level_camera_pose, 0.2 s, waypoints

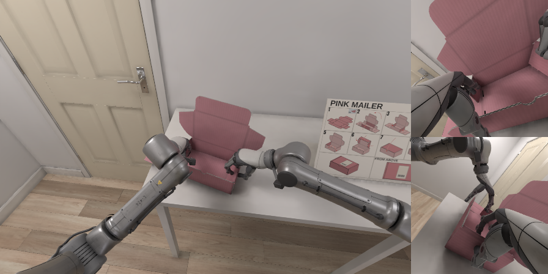R 110 590 447, -27 95 15, -84 -31 44, 8, tips 17 33 123, 28 62 122, 6 54 74, -11 47 61. L -85 574 497, 2 99 13, -17 13 -98, 102, tips 9 9 133, 25 -112 135, 6 -106 136, -12 -113 131. Base. Camera 644, 0 67 74, 100 0 0
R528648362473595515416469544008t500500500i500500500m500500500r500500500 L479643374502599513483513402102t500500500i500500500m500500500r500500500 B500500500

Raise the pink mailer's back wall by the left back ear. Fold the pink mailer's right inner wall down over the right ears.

R528649362470594516417466544000t504526489i495485491m500499499 L479645374502600509483510402104m500491498r501500500
